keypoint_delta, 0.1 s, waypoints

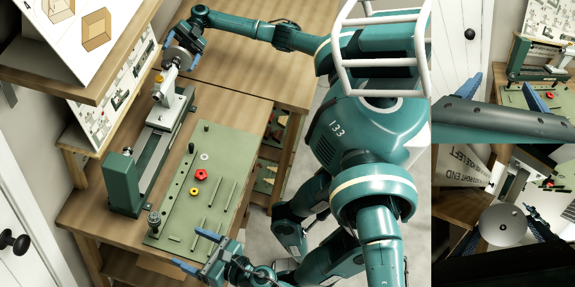R -74 1112 1149, -31 0 -95, 74 63 -24, 95. L -21 1127 520, -81 26 52, 54 1 84, 86. Base. Camera 1324, 3 80 59, 100 -4 0

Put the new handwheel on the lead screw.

R497499493507506497493493501 L500500499500500501500501501 B500500500
